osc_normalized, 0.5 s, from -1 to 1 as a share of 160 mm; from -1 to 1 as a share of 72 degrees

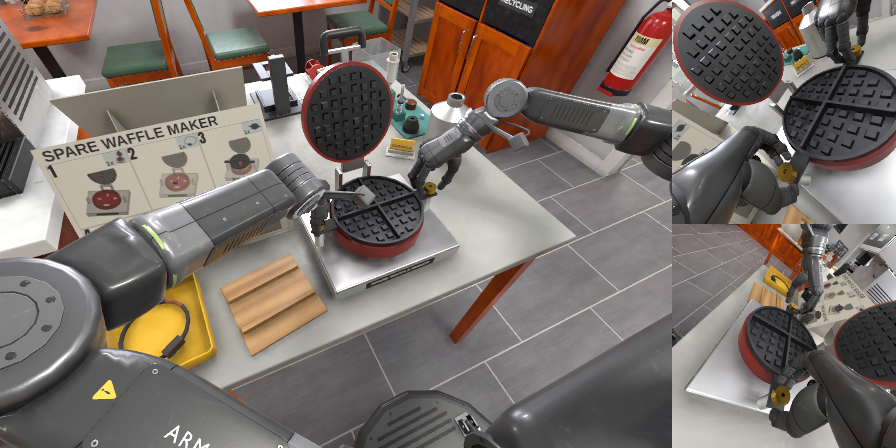R 529 -145 898, 0 0 -100, 21 98 -1, 33, tips 15 23 125, 24 71 125, 6 71 125, -10 40 66, -21 39 60. L 529 133 899, -1 0 -100, -87 49 1, 33, tips 15 -23 124, 24 -71 125, 6 -71 125, -10 -41 66, -21 -39 59. Base. Camera 133 266 1394, 59 -25 -77, -39 -92 0

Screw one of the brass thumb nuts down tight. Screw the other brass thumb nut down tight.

[0.001, 0.004, -0.003, 0.002, 0.000, 0.075, 0.30, 0.000, 0.000, 0.000, 0.000, 0.000, 0.000, 0.000, 0.000, 0.000, 0.000, 0.000, 0.000, 0.000, 0.000, 0.000, 0.005, 0.005, 0.000, 0.000, -0.003, 0.075, 0.31, 0.000, 0.000, 0.000, 0.000, 0.000, 0.000, 0.000, 0.000, 0.000, 0.000, 0.000, 0.000, 0.000, 0.000, 0.000, 0.000, 0.000, 0.000]
